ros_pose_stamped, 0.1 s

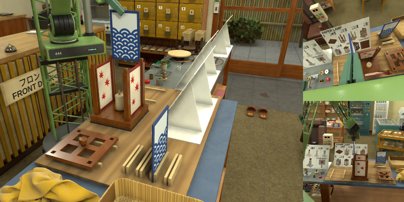R 782 115 429, 57 48 -67, 64 -76 0, 3. Base. Camera 1764 -292 566, -79 43 -43, 47 88 1
pose: {position: {x: 0.7820, y: 0.1153, z: 0.4289}, orientation: {x: -0.858, y: -0.313, z: -0.382, w: 0.140}}
gripper: {position: 0.0030}
base: {forward: 0.0000, left: 0.0000, turn_left: 0.000}

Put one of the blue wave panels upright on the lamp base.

pose: {position: {x: 0.7820, y: 0.1153, z: 0.4229}, orientation: {x: -0.858, y: -0.313, z: -0.382, w: 0.140}}
gripper: {position: 0.0000}
base: {forward: 0.0001, left: -0.0001, turn_left: 0.000}
